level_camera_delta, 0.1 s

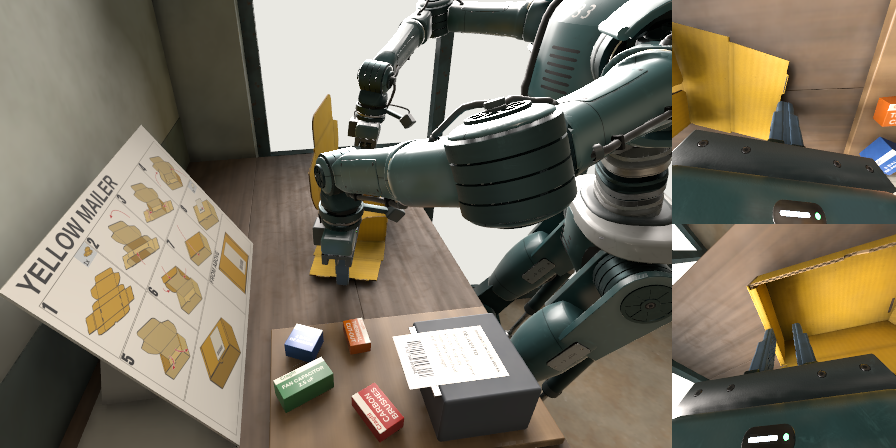R 55 398 882, -11 99 3, -19 1 -98, 25. L 0 457 555, 0 100 6, -17 6 -98, 0. Base. Camera 1296, -1 53 85, 100 3 0

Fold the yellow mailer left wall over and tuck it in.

R500514500498500500499 L500489508520500499500 B500500500
